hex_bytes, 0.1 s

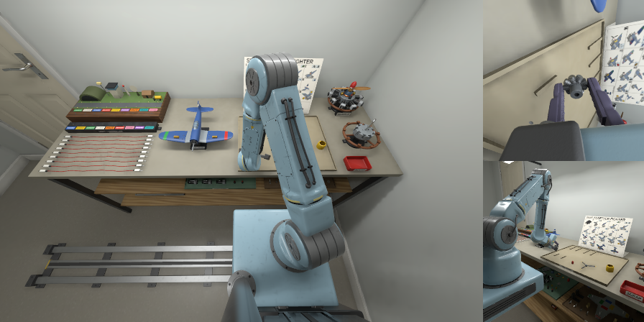R 30 663 489, -1 64 77, 0 -77 64, 34. Base. Camera 723, 0 85 53, 100 0 0

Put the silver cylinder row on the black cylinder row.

9257D57B273F8017FFFED800800800
